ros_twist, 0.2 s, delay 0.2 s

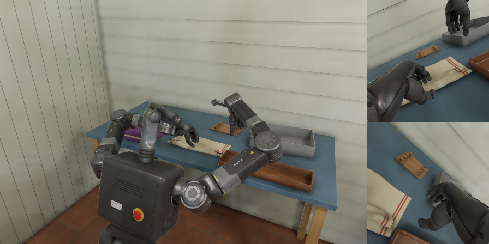R 634 -194 973, 0 -1 -100, 100 1 0, 57, tips 15 11 124, 21 83 125, 4 83 125, -12 83 122, -28 85 109. L 522 -18 905, 26 -34 -90, -96 3 -29, 23, tips 15 -28 124, 21 -66 125, 4 -66 125, -12 -66 121, -27 -68 109. Base. Camera -545 -520 1570, 80 43 -42, 47 -88 0

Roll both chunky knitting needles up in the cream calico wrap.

right_twist: {linear: {x: -0.001, y: -0.002, z: 0.000}, angular: {x: 0.00, y: 0.00, z: 0.00}}
right_gripper: {position: 0.057}
right_thumb: {thumb_x: 0.000, thumb_y: 0.000, thumb_z: 0.000}
right_index: {index_x: 0.000, index_y: 0.000, index_z: 0.000}
right_middle: {middle_x: 0.000, middle_y: 0.000, middle_z: 0.000}
right_ring: {ring_x: 0.000, ring_y: 0.000, ring_z: 0.000}
right_little: {little_x: 0.000, little_y: 0.000, little_z: 0.000}
left_twist: {linear: {x: -0.048, y: -0.099, z: -0.008}, angular: {x: -0.24, y: -0.25, z: -0.09}}
left_gripper: {position: 0.024}
left_thumb: {thumb_x: 0.000, thumb_y: 0.000, thumb_z: 0.000}
left_index: {index_x: 0.000, index_y: 0.000, index_z: 0.000}
left_middle: {middle_x: 0.000, middle_y: 0.000, middle_z: 0.000}
left_ring: {ring_x: 0.000, ring_y: 0.000, ring_z: 0.000}
left_little: {little_x: 0.000, little_y: 0.000, little_z: 0.000}
cmd_vel: {linear: {x: 0.000, y: 0.000}, angular: {z: 0.00}}
